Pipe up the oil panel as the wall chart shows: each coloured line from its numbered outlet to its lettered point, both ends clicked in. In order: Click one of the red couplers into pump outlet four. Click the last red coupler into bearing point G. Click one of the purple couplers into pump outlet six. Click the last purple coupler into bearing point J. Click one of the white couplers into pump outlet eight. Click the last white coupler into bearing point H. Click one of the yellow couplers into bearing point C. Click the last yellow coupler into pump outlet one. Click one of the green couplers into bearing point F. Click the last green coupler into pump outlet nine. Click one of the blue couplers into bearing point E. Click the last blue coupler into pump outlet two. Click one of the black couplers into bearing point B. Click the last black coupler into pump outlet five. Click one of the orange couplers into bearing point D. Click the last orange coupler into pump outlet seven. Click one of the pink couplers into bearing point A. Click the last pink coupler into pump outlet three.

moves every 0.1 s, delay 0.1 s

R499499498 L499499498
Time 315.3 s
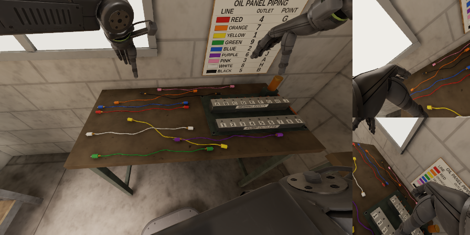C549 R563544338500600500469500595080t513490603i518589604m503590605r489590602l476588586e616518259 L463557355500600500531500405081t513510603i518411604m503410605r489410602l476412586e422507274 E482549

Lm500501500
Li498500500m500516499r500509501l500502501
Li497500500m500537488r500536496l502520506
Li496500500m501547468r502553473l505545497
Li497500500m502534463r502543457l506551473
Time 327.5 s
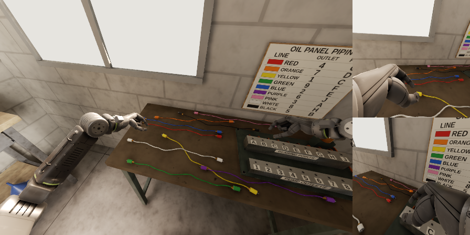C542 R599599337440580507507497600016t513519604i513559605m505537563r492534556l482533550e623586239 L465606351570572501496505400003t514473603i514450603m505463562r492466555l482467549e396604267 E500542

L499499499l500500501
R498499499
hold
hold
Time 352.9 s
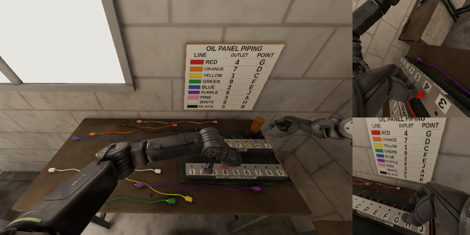C542 R598599337440580507507497600016t513519605i513559605m505537563r492534556l482533550e623586239 L551625316506596527402500521000t512466604i514458605m505463554r492464548l482465543e453593302 E500542

Lt501498499i501502499l500500499
Lm500500501r500500501l500500501
Lt501498499m500500502r500501502l501501502
Lm500500502l501501502
Li500503499m500500502r500501502
Ll500500501
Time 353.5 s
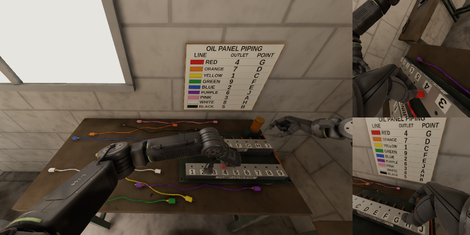C542 R598599337440580507507497600016t513519605i513559605m505537563r492534556l482533550e623586239 L551625316506596527402500521000t512466603i514457605m505463557r492465551l482466545e453593302 E500542

hold
R496499500500500501500
R485497506497499504500 L499499499t501502500i500498500m500500502r500500501l500500501
R470494513494498508500 L499497499t500510501i499489501m500501504r500500502l500500502
R453490521490496513500 L497489498499499499500t500514501i498483501m500500505r499500503l500500503
R440488528487494516500 L494478497497497499500t500512500
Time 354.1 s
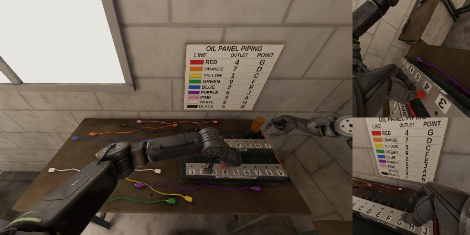C542 R592598340435576502506502600016t513519605i513559605m505537563r492534556l482533550e622584245 L551625316506596527402500521002t512472604i514451606m505464560r492465552l482466547e453593302 E500542

R431486532485493518500e479510562 L484466499494493497500t500507500i499492500m500500502r500500502e487488507
R427485534484493518500e474507565 L473458502490489495500
R425485534484494517500e472500563 L456459509485485491500l500501501
R424485533484495516500e469497560 L442464516481482487500r500501501
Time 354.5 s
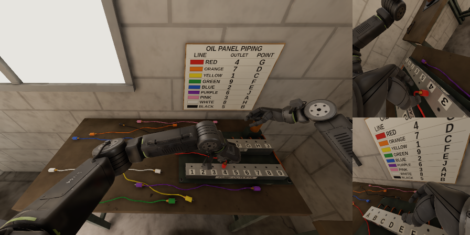C543 R570594350422561485496520598016t513519605i513559605m505537563r492534556l482533550e615587265 L546614316508598520401505512017t512481604i513440606m505463563r492465555l482466549e445590304 E500542

R423487530484496515500e464499557 L430475523479480483500
R422488528485497513500 L424485526478480480500
R420491523487498511500 L422493528480481478500
R419494517490500509500 L421498528482481478500
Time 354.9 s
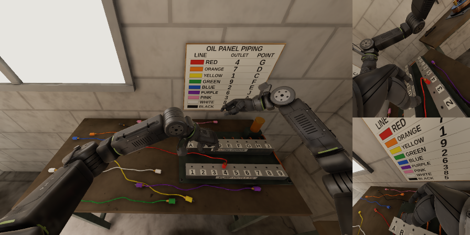C543 R545589360414543471487536592016t513519605i513559605m505537563r492534556l482533550e603587283 L524606322525597500404525486018t512482604i513440606m505463563r492466555l482467550e422595296 E500542

R418499508 L420499526484482480500
R418504499499503501500 L419499524486482483500
R420510488505504496500 L419498521487483486500
R423515477511506491500 L420496519487483490500
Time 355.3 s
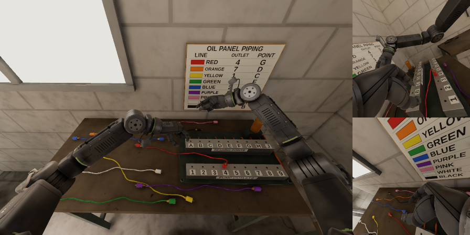C543 R519590363412537470486541590016t513519605i513559605m505537563r492534556l482533550e592590291 L499605331547588491417540462018t512482604i513440606m505463563r492466555l482467550e402598281 E500542

R429521466516507486500 L420494516487482493500
R434526457519509482500 L420492514486482495500
R438530452520511478500 L421491511485482498500
R440531452520512477500 L421490509484482500500
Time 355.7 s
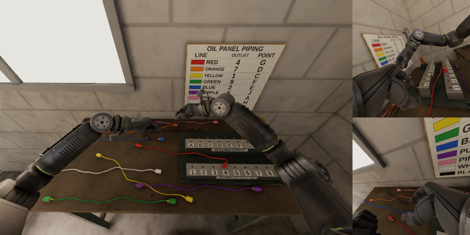C543 R498597355417553482497529596016t513519605i513559605m505537563r492534556l482533550e588593291 L476603336556582488429540443018t512482604i513440606m505463563r492466555l482467550e392595271 E500542

R446530459518513479500 L421489507482481501500
R454528467514513483500 L420487506481480502500
R465524477510511487500 L421488505479480502500e477465478
R474521485506508491500 L421489504479479502500
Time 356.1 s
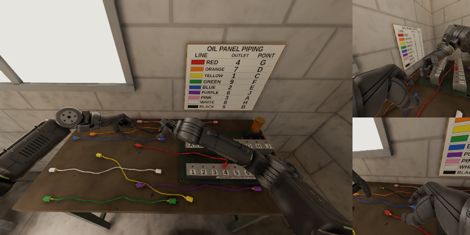C542 R478609340433574508517506598016t513519605i513559605m505537563r492534556l482533550e571602294 L447599339559579484446524420018t512482604i513440606m505463563r492466555l482467550e380582260 E500542

R483518492504505495500 L423492504479478500500
R489514496502504498500e485504501 L427497503480478498500
R494509498501502499500e492502501 L440506502483480496500
L455512501487483496500
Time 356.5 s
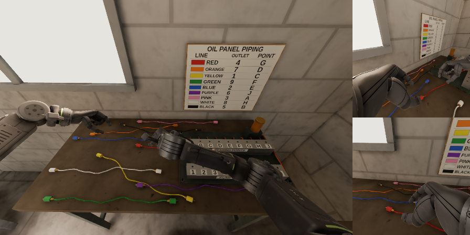C542 R472615338439578515524500597016t513519605i513559605m505537563r492534556l482533550e565604294 L422597341564574481468504405018t512482604i513440606m505463563r492466555l482467550e375574254 E500542

L474512500492489497500
L488507499
R502499499
hold
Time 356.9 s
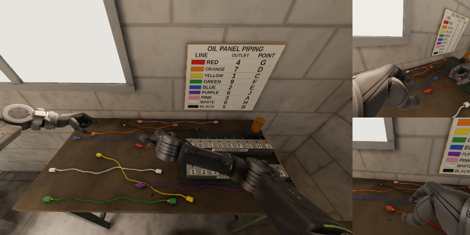C542 R472616338439578515524500597016t513519605i513559605m505537563r492534556l482533550e565604294 L413600341569570482479496402018t512482604i513440606m505463563r492466555l482467550e375573252 E500542

hold
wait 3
L502499499
R502500499 L503499499
R503500499 L503499499
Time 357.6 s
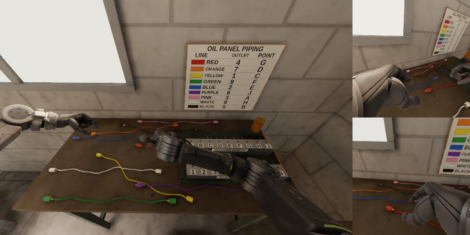C542 R472616338439578515524500597016t513519605i513559605m505537563r492534556l482533550e565604294 L413600341569570482480496402018t512482604i513440606m505463563r492466555l482467550e375573252 E500542

hold
hold
R501499499
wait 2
R497508509503497505500
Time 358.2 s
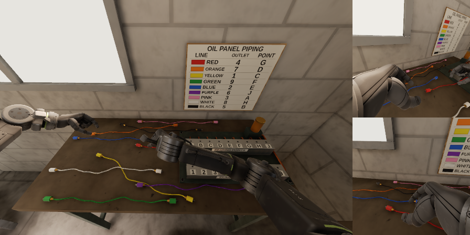C542 R472616338439578515524500597016t513519605i513559605m505537563r492534556l482533550e565604294 L413600341569570482480496402018t512482604i513440606m505463563r492466555l482467550e375573252 E500542

R492518519505493510500
R487528528507491514500
R484531530506492513500
R482526523502498504500
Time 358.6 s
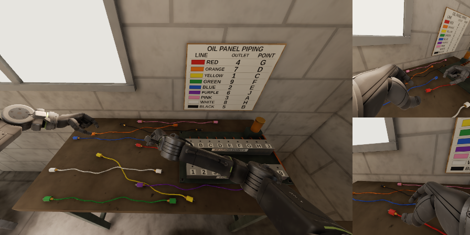C542 R468623346429569514516497599016t513519605i513559605m505537563r492534556l482533550e566607291 L413600341569570482480496402018t512482604i513440606m505463563r492466555l482467550e374573252 E500542

R481520513497505494500e469497507
R482515504495508489500
R484513501495508488500
R488512500496505492500
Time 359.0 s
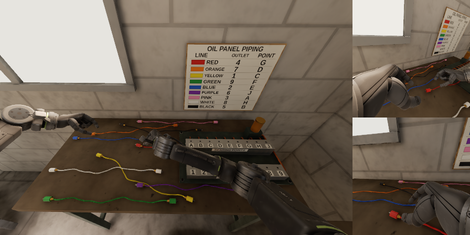C542 R462630349436575515522499598016t513519605i513559605m505537563r492534556l482533550e556606293 L413600341569570482480496402018t512482604i513440606m505463563r492466555l482467550e375573252 E500542

R491510500
R495506500499502498500
hold
hold
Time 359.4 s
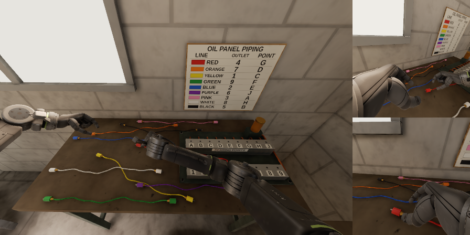C542 R459633350439578515525500597016t513519605i513559605m505537563r492534556l482533550e551606293 L413600341569570482480496402018t512482604i513440606m505463563r492466555l482467550e375573252 E500542

hold
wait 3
R494507501500499501500t500502500i500499500
R487515502t500506499i500496500m500500499r500500499l500500499
R483521503t500503500i500499500m499500500r500501500
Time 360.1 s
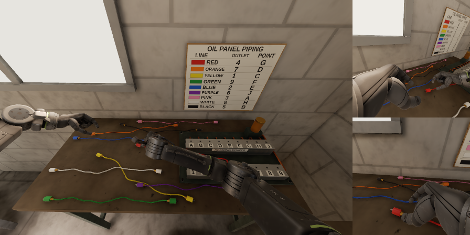C542 R459633350439578516525500597016t513519605i513559605m505537563r492534556l482533550e551606293 L413600341569570482480496402018t512482604i513440606m505463563r492466555l482467550e375573252 E500542

R485521503t500502500i500499500m499500500r500501500
R489519502t500506499i500495499m500500499r500500499e486499499
R494515501t500501500i500499500m501500500r500499500e491497502
R498509500t500504499i500495499m501500499r500500499e495497503
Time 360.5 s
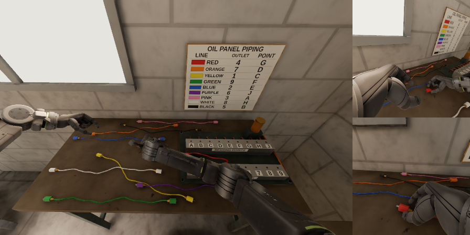C542 R453641351439578515524500597008t513525604i513555605m505536562r492534555l482533549e544607292 L413600341569570482480496402018t512482604i513440606m505463563r492466555l482467550e375573252 E500542

R500504499t500497501i500501501m500500501r500500501l500500501e497498501
Rt499496501
Rt498495501i499502501
Rt498495501
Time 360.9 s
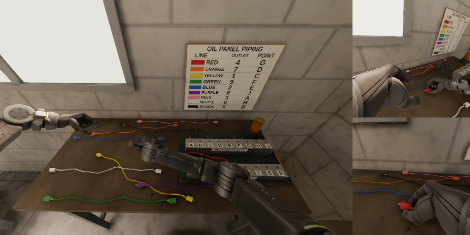C542 R452642352438577515524500597007t514525604i514554605m505536562r492534556l482533550e544606293 L413600342569570482480496402018t512482604i513440606m505463563r492466555l482467550e374573253 E500542

Rt497494501i498503501
Rt498499501i499500501
Rt499504500i500496500
Ri500495500
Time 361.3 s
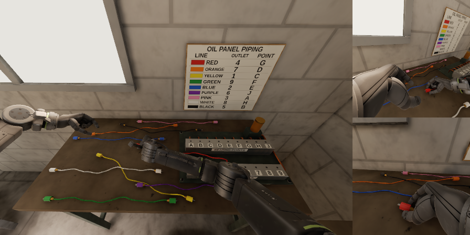C542 R452642352438577516524500597008t514524605i513554606m505536562r492534556l482533550e544606293 L413600342569570482480496402018t512482604i513440606m505463563r492466555l482467550e374573253 E500542

Rt498506500i500494500
Rt498504500i500493500
Rt499504498i500494498r500500499l501500499
Rt500509497i501490496m500500498r500500498l501500498
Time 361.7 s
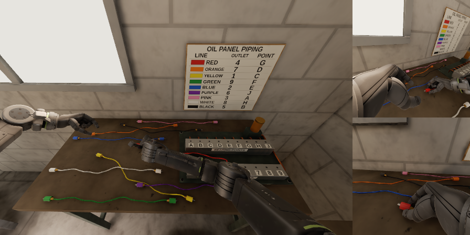C542 R452642352439577516524499597005t514527605i513552607m505536562r492534556l482533550e544606293 L413600342569570482480496402018t512482604i513440606m505463563r492466555l482467550e374573253 E500542

Rt500513495i502486494m500500497r500500497
Rt501512496l501500498 L501499499
Rm500500497r500500498l501500498
Rr500500498
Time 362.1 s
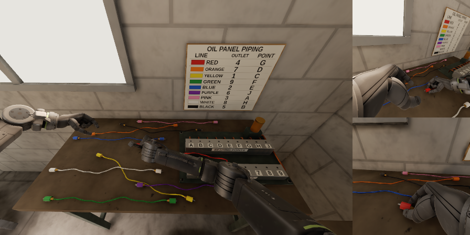C542 R452642352439577516524499597003t514528604i513552606m505537560r492534553l483533548e544606293 L413600342569570482480496402018t512482604i513440606m505463563r492466555l482467550e374573252 E500542

Rm500500497r500500498l500500498
hold
Rm500500497r500500498l500500498
hold
R501497498499497498500t500510497i502487496m500500498r500500498l500501498
R502483498498492495500m500500498r500501498
R506467497498486492500i501488496m500501498 L508499500500500501500
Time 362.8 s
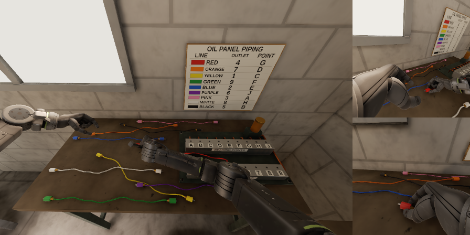C542 R453642352439578514523500597003t514528604i513552606m505537554r492534549l482533544e544605293 L413600342569570482480496402018t512482604i513440606m505463563r492466555l482467550e375573252 E500542

R512454495499482490500t501507498i501492497l500501499e522471523 L523497501501500502500
R519450491500479491500t501506498i501493498m500500501r499501500l500501500e529467524 L540495502502501503500
R526450488500477492500t501507498i501492498 L554493503503501504500
R531451486500476494500t501508498l500500501 L562492503503501503500
